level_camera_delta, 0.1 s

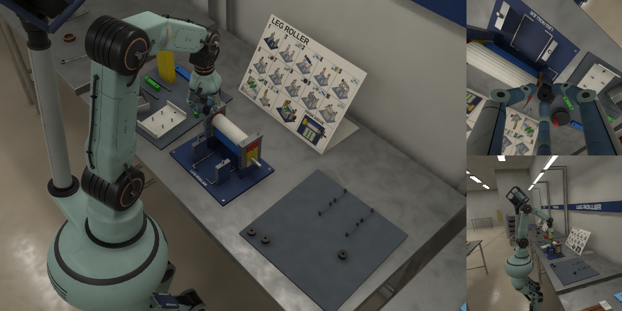R -80 1032 1098, 1 100 0, -70 0 71, 29, tips 0 -22 147, 19 11 147, -20 11 147. Base. Camera 2076, 0 75 66, 100 0 0

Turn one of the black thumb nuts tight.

R500500500500442500499t500500500i500500500m500500500
